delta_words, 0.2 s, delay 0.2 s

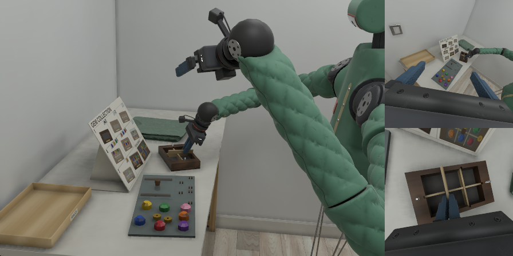R -10 697 1858, -43 89 16, -28 -31 91, 4. L 31 190 1048, -41 41 81, 89 -2 46, 110. Base. Camera 758, 1 30 95, 100 -3 0

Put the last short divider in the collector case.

R down 8 tipaway 0 close 4 L right 0 B500500500
